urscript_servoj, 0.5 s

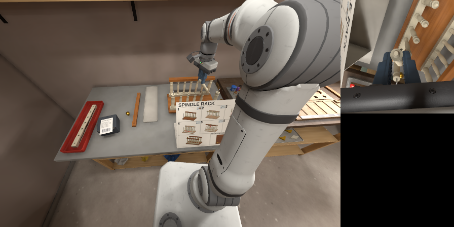R joints -4 10 98 -3 70 -120, 536 27 331, 3 -4 -100, 82 58 0, 16. Torso joints 482. Base. Camera -1 156 706, 62 5 -79, 8 -100 0
servoj([-0.0770, 0.1819, 1.7190, -0.0482, 1.2189, -2.0905])
rq_move(218)
set_torso([0.482])
set_base([0.000, 0.000, 0.0000])

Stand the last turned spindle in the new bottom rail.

servoj([0.2923, 0.5426, 1.4345, 0.4393, 1.4584, -2.2075])
rq_move(255)
set_base([0.000, 0.000, -0.0001])
